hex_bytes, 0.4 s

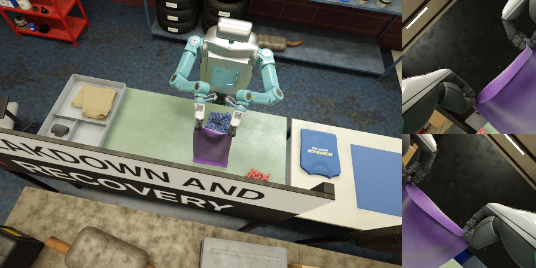R 47 1177 660, -6 92 -38, -12 -39 -91, 0, tips 14 44 121, 20 58 125, 4 56 124. L 228 1176 623, -11 92 -38, 24 39 89, 0, tips 15 -42 123, 22 -56 126, 1 -51 124. Base. Camera 1585, 4 89 46, 100 -5 0

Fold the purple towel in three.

7FD8087DB7EC7FD7FDFFF8008008008008008008008008008007F07DE80D7FF801FFF800800800800800800800800800800800800
